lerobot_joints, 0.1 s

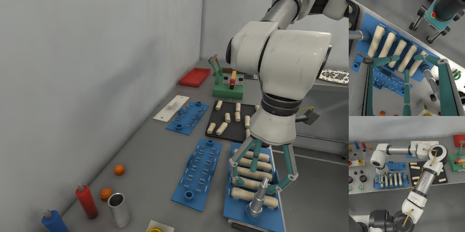R joints 118 35 -115 115 -80 75 161, 433 -77 56, 1 -5 -100, -8 100 -5, 49, tips 0 -32 199, 27 16 200, -26 15 200. Torso joints 260. Base. Camera 488 263 414, 35 -78 -52, -92 -40 -2
{"j1.pos": 118.1, "j2.pos": 34.6, "j3.pos": -114.9, "j4.pos": 114.8, "j5.pos": -80.2, "j6.pos": 74.5, "j7.pos": 160.7, "grip.pos": 28, "thumb_x.pos": 0.0, "thumb_y.pos": -31.6, "thumb_z.pos": 199.5, "index_x.pos": 26.7, "index_y.pos": 15.5, "index_z.pos": 199.8, "middle_x.pos": -26.4, "middle_y.pos": 15.3, "middle_z.pos": 199.5, "t1.pos": 259.6, "forward.pos": 0.0, "left.pos": 0.0, "turn_left.pos": 0.0}

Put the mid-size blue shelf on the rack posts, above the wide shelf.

{"j1.pos": 121.0, "j2.pos": 37.4, "j3.pos": -116.0, "j4.pos": 112.1, "j5.pos": -78.2, "j6.pos": 77.3, "j7.pos": 154.5, "grip.pos": 45, "thumb_x.pos": 0.0, "thumb_y.pos": -47.6, "thumb_z.pos": 199.5, "index_x.pos": 41.7, "index_y.pos": 23.5, "index_z.pos": 199.8, "middle_x.pos": -41.4, "middle_y.pos": 24.3, "middle_z.pos": 199.5, "t1.pos": 257.7, "forward.pos": 0.0, "left.pos": -0.1, "turn_left.pos": 0.0}
